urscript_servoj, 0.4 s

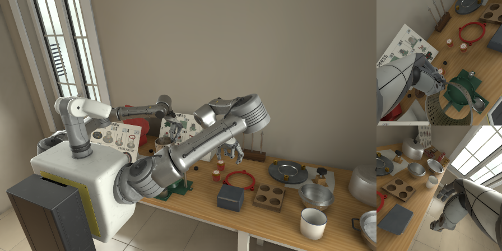R joints 114 75 -112 109 -92 99 -42, 522 -363 340, 0 1 -100, 1 -100 -1, 69, tips 12 8 134, 26 93 135, 7 93 135, -11 44 71. L joints 82 35 -66 93 75 -85 54, 676 17 284, -33 12 -94, -88 31 35, 0, tips 17 -40 134, 26 -53 135, 7 -56 134, -12 -47 60. Torso joints 776. Base. Camera -455 -686 995, 80 43 -43, 44 -89 -6
servoj([1.9900, 1.3009, -1.9516, 1.9043, -1.6026, 1.7288, -0.7310]) # right
rq_move(84) # right
set_thumb([0.012, 0.008, 0.134]) # right
set_index([0.026, 0.093, 0.135]) # right
set_middle([0.007, 0.093, 0.135]) # right
set_ring([-0.011, 0.044, 0.071]) # right
servoj([1.4370, 0.6129, -1.1587, 1.6220, 1.3107, -1.4868, 0.9396]) # left
rq_move(255) # left
set_thumb([0.017, -0.040, 0.134]) # left
set_index([0.026, -0.053, 0.135]) # left
set_middle([0.007, -0.056, 0.134]) # left
set_ring([-0.012, -0.047, 0.060]) # left
set_torso([0.776])
set_base([0.000, 0.000, 0.0000])

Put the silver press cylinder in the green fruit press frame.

servoj([1.9913, 1.3026, -1.9510, 1.9049, -1.6015, 1.7295, -0.7322]) # right
rq_move(85) # right
servoj([1.3135, 0.5447, -1.2633, 1.5675, 1.1620, -1.3435, 0.9574]) # left
set_thumb([0.018, -0.057, 0.129]) # left
set_index([0.024, -0.048, 0.133]) # left
set_middle([0.006, -0.051, 0.131]) # left
set_base([0.000, 0.000, -0.0003])
